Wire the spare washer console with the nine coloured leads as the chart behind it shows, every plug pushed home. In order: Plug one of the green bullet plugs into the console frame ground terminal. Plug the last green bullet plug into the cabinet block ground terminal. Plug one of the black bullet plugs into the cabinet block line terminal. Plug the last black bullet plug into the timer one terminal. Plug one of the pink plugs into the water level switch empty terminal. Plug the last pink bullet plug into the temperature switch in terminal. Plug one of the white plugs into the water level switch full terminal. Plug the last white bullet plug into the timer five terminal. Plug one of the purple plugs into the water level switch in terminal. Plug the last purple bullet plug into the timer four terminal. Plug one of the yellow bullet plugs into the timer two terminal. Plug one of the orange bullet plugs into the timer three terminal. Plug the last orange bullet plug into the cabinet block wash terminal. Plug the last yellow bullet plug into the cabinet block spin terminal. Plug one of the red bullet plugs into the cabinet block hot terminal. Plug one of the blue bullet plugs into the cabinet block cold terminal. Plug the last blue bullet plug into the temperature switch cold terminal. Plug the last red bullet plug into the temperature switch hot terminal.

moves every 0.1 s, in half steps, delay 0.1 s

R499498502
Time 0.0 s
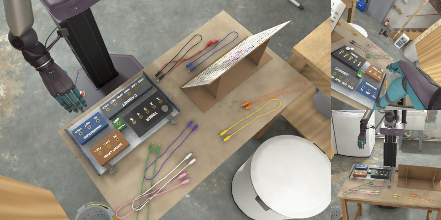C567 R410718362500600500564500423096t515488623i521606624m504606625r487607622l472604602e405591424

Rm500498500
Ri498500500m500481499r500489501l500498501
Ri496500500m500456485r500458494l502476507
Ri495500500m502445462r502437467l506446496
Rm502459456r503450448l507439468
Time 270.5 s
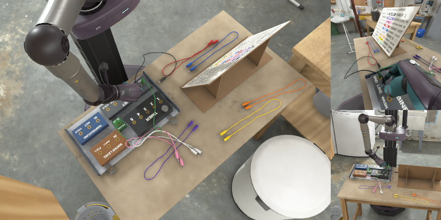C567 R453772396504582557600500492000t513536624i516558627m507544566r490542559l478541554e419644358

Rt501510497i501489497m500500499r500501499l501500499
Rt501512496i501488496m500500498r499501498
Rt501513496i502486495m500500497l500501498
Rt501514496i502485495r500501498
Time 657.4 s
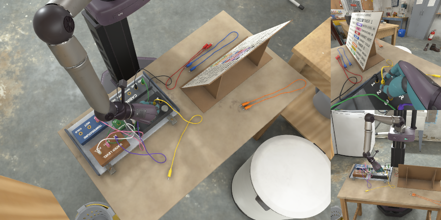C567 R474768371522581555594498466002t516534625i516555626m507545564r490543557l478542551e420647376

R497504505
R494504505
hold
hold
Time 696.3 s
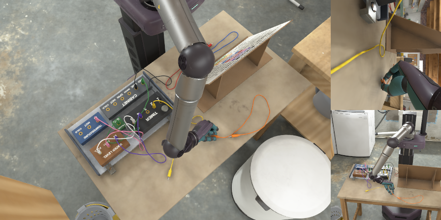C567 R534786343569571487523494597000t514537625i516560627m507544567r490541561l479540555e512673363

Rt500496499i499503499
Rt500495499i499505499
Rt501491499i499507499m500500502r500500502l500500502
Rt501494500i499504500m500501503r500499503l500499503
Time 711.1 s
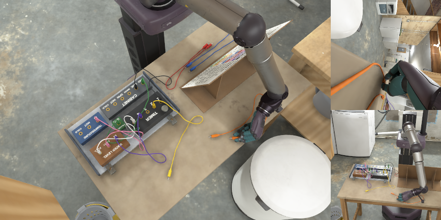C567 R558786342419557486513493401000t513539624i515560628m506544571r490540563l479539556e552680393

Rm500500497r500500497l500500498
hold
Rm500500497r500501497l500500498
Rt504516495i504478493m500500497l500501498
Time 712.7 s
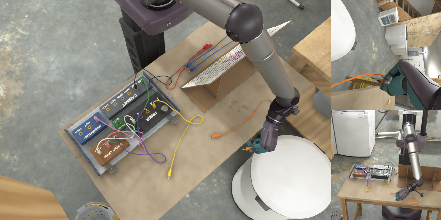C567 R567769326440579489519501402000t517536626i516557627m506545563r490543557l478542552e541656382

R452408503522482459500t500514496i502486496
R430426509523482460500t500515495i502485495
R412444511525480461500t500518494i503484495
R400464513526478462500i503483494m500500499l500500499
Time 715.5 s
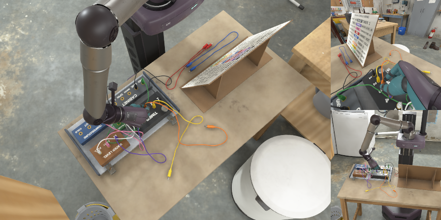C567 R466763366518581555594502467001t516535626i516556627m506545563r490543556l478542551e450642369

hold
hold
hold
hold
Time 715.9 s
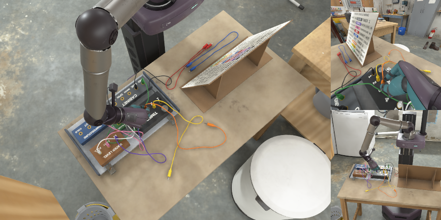C567 R465765366518582555594501467001t515535626i516556627m506545563r490542557l478542552e450643368

hold
R504498505
Rt500515495m500499501
hold
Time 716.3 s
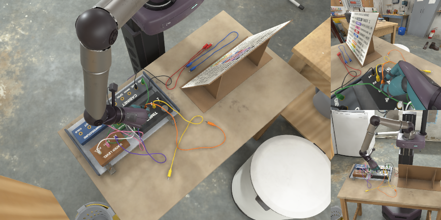C567 R466765366518582555594501467001t515535626i516556627m506545563r490542557l478542552e449643368

hold
hold
hold
hold
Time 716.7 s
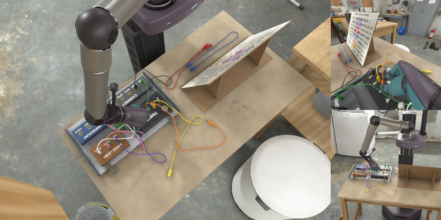C567 R466765366518582555594501467000t514535625i516556627m506544564r490542557l478542552e450643368

hold
hold
hold
hold
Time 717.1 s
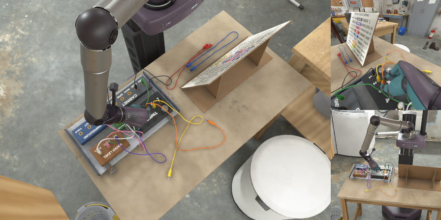C567 R466765366518582555594501467000t514535625i516556627m506544564r490542557l478542552e450643368

R503506500491500499500
R506512499484502499500t500512496l501499501
R504514501t500512497i501491497m500500501r500500501
R502510501t500511497m500500502r500499502l501499502
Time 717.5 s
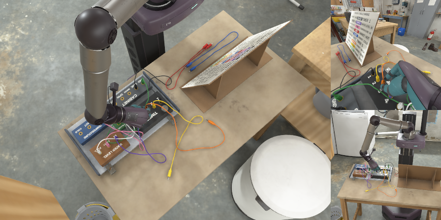C567 R466766366519583552594499466000t514535625i516556627m506544564r490542557l478541552e449643369

R502506501496500499500t502510497i502490497
R502504501t502511497m500500502r500499502
Rl500500501
hold
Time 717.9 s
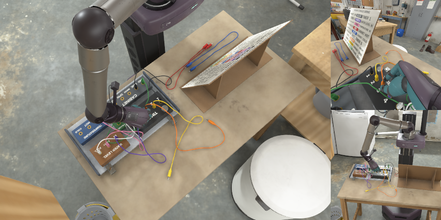C567 R467767365519585548594498466002t514532626i517554626m506544566r490541559l479540554e447643369

hold
R500502503
hold
R500502503
hold
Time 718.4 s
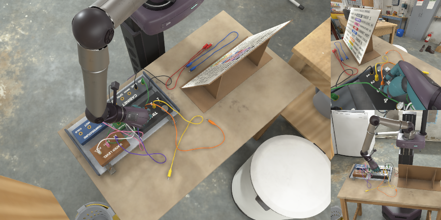C567 R466768365519585548594498466002t514532626i517553626m506544567r490541560l478540554e447643369

hold
R503502502t502515496i501491497
R504502501m500500499r500501499l501500499
Rt501516496i501490497m500500498r500501498
Rt501517496i501489497l500501498
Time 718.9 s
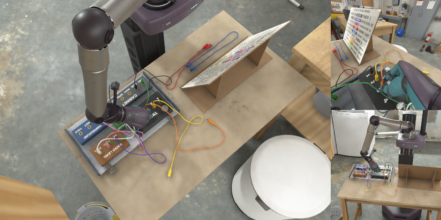C567 R467768365520585548594498466002t515532626i517553626m506544567r490541560l478540554e447644369

R499502504m500500498r500501498
R497502505
hold
hold
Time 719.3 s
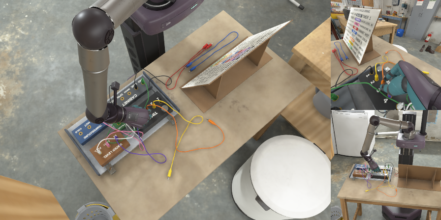C567 R467768365519585548594498466000t515535626i516556627m506544565r490543558l478541552e447644369

hold
R503500502
hold
hold
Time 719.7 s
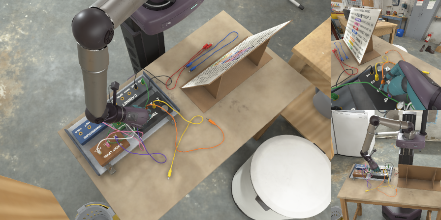C567 R466768365520585548594498466000t515535626i516556627m506544564r490543557l478541552e447644369

hold
R502502504
hold
hold
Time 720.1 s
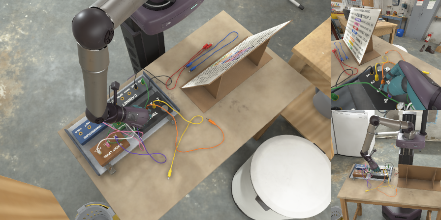C567 R467768365519585548594498466000t515535626i516556627m506544564r490543557l478541552e447644369

hold
R500502500
R498502499
hold
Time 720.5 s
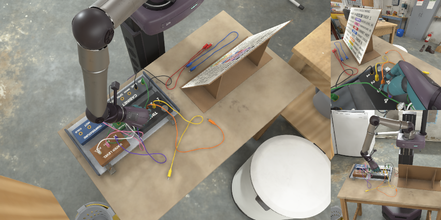C567 R467768365520585548594498466000t515535626i516556627m506544564r490543557l478541552e447644369

R500502500
R500502503
R502502504
hold
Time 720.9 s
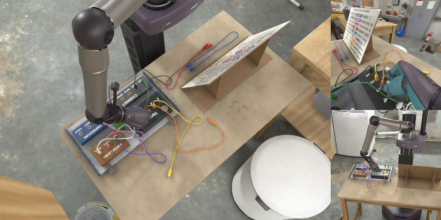C567 R466768365520585548594498466000t515535626i516556627m506544564r490543557l478541552e447644369

hold
hold
R500494503
R500488503
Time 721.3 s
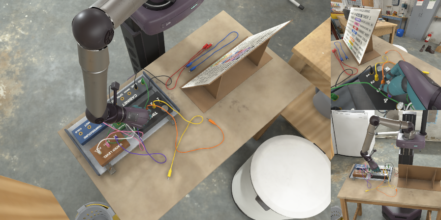C567 R467768365520585548594498466000t515535626i516556627m506544564r490543557l478541552e447644369

hold
Rt501512497i502489497
R500496503t501511497i502490497m500500501r500499501l501499501
Rm500500502r500499502l501499502
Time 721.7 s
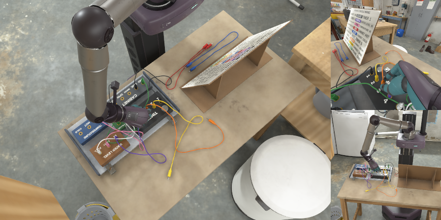C567 R467767365519585548594498466000t515535626i516556627m506544564r490543557l478541552e447643370

Rm500500503
hold
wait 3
R502498501502500501500
hold
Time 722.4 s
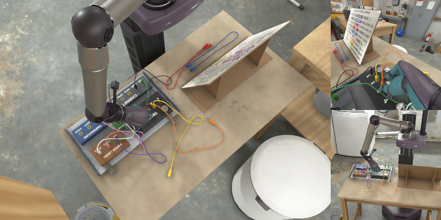C567 R467767365520585548594498466001t515533626i517555626m506544567r490542559l479540554e447642370

R502500501
R500502503
R500504503
R500504503
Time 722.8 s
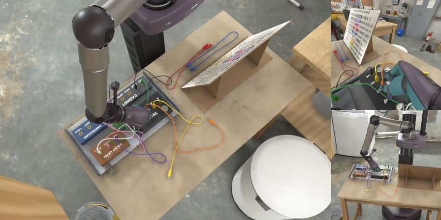C567 R467767365519585549594498466001t515533626i517555626m506544567r490542559l479540554e447643369

hold
hold
hold
R500502503
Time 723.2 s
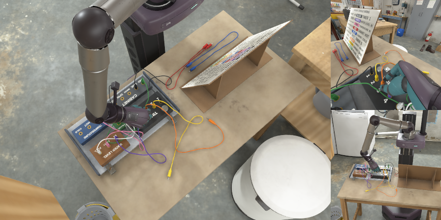C567 R467767365519585549594498466001t515533626i517555626m506544567r490542559l479540554e447643369

hold
hold
hold
hold
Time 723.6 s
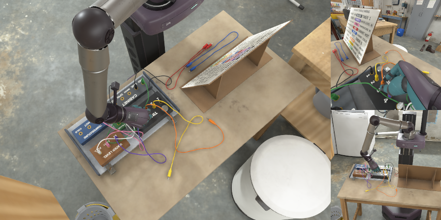C567 R467768365519585549594498466001t515533626i517555626m506544567r490542559l479540554e447643369

R500502503
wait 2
R502502501
Rt501513496i501490497r500500501
Rt500514496
Rt501515496i502489497m500500499r500500499
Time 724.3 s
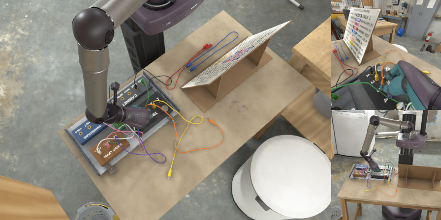C567 R466768365519585549594498466001t515533626i517554626m506544567r490542560l479540554e447644369

Rt501516495i502488496m500500498l500501499
Rt501517495m500500497r499501498l500501498
Rr499501498
hold
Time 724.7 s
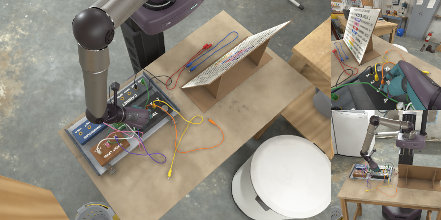C567 R467768365519585549594498466000t515534626i516556627m506544565r490542559l479541553e447644369

hold
R503500502
hold
hold
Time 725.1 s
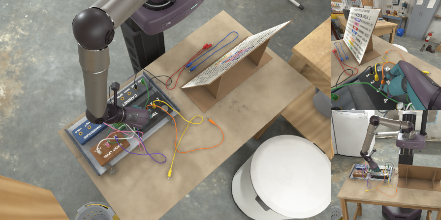C567 R467768365519585549594498466000t515535626i516556627m506544564r490543558l478541552e447644369

hold
R500502503
R497502505
hold
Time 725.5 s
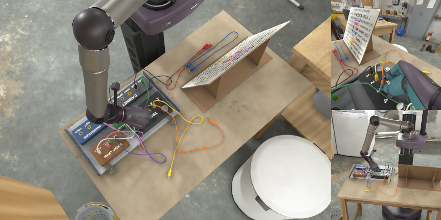C567 R467768365519585549594498466000t515535626i516556627m506544564r490543558l478541552e447644369

hold
R500500503
R502500501
hold
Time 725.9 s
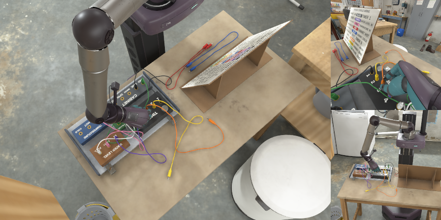C567 R466768365519585549594498466000t515535626i516556627m506544564r490543558l478541552e447644369

hold
hold
R502502504
R501502506
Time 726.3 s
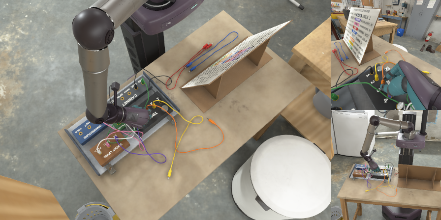C567 R467768365519585549594498466000t515535626i516556627m506544564r490543558l478541552e447644369

hold
hold
R500502500
R500502497
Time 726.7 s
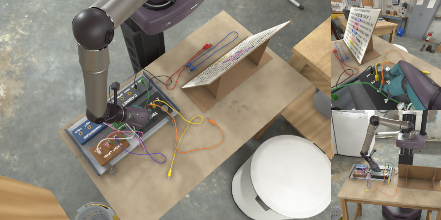C567 R467768366519585549594498466000t515535626i516556627m506544564r490543558l478541552e447644369

hold
hold
R500502503
R501502506
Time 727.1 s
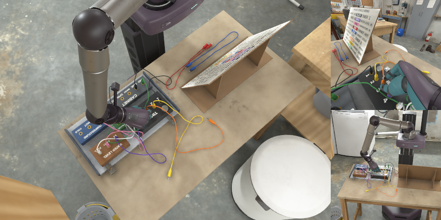C567 R467768365519585549594498466000t515535626i516556627m506544564r490543558l478541552e447644369

hold
hold
hold
Rt501516495i503484495m500501499r500500499
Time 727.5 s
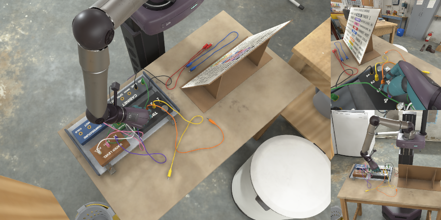C567 R467768365519585549594498466000t515535626i516556627m506544564r490543558l478541552e447644369

R501502506t501522493i503479492
R502502504i503478492l500500499
R503502502t501523492
R503500500m500500499r500501499
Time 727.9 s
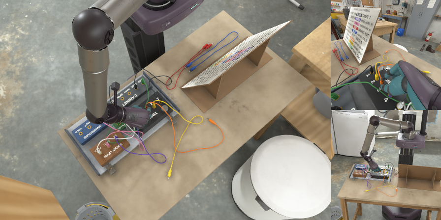C567 R466768366519585549594499466000t513535626i522554627m506545563r490542557l478541552e447644369

R501502498
R499504502
R499504504
hold
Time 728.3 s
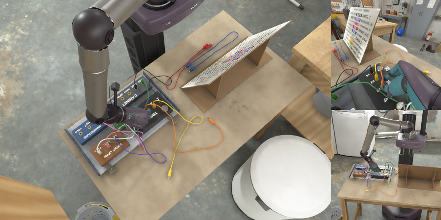C567 R466768365519585549594499466000t511535625i519554626m506545563r490543556l478541551e447644369

R502502504
hold
hold
hold
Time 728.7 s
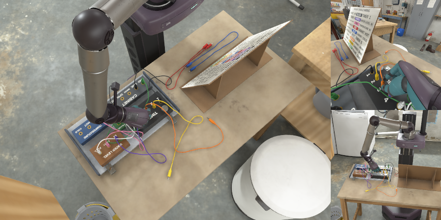C567 R466769366519585549594499466000t511535625i519554626m506545563r490543556l478541551e447644369

hold
R502502504
hold
R503504502
R500504500
Re505508496
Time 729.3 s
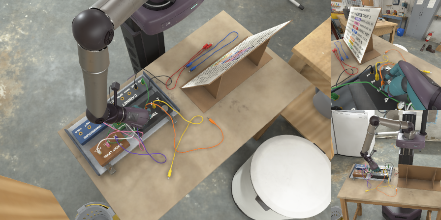C567 R467769366519585549594499466000t511535625i519554626m506545563r490543556l478541551e447644369

R499504502
R498504503
R499504504
R500504503
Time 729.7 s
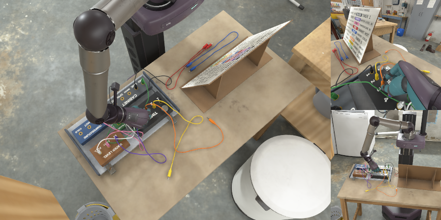C567 R466769365519585549594498466000t511535625i519554626m506545563r490543556l478541551e447645369

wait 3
R502504504
R501502506
R502502504
R503502502
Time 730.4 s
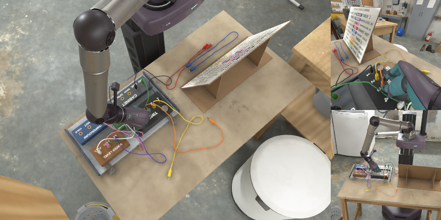C567 R466769366519585549594498466000t511535625i519554626m506545563r490543556l478541551e447645369

R502502501
R500502500
R499502502
R498502503
